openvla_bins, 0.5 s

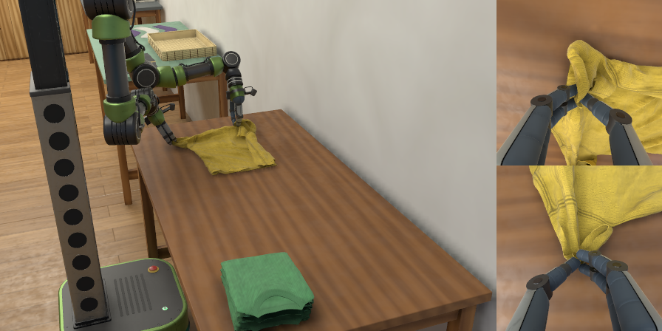R -300 -103 2189, 44 74 51, 31 41 -86, 0, tips 0 -7 146, 12 5 148, -12 5 148. L -42 -175 2262, 3 90 43, 31 40 -86, 0, tips 0 7 146, 12 -5 148, -12 -7 148. Base. Camera 876, -3 -90 -43

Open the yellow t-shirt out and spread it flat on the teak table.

128 128 128 128 128 128 0 128 128 128 128 128 128 128 128 128 130 124 127 128 128 128 0 128 128 128 128 128 128 128 128 128 128 128 128
